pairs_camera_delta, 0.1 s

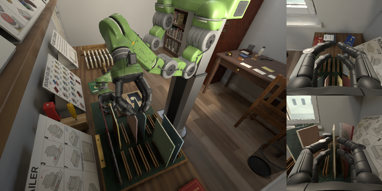R -172 69 684, 41 61 -68, -91 23 -34, 13, tips 19 -15 147, 18 14 146, -18 15 146, -18 -15 146. L -18 42 375, 28 96 -9, -92 23 -33, 13, tips 18 15 147, 18 -14 147, -18 -15 146, -18 15 147. Base. Camera 695, 5 -75 -66

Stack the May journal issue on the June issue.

R: position x=+5 y=+8 z=-8 rotation rx=+0.3 ry=+0.1 rz=+0.5 grip=-1 thumb thumb_x=+0 thumb_y=+1 thumb_z=+0 index index_x=+0 index_y=+0 index_z=+0 middle middle_x=+0 middle_y=+0 middle_z=+0 ring ring_x=+0 ring_y=+0 ring_z=+0 | L: position x=+0 y=+0 z=+0 grip=+1 thumb thumb_x=+0 thumb_y=+0 thumb_z=+0 index index_x=+0 index_y=+0 index_z=+0 middle middle_x=+0 middle_y=+0 middle_z=+1 ring ring_x=+0 ring_y=+0 ring_z=+0 | base forward=+0 left=+0 turn_left=+0.0
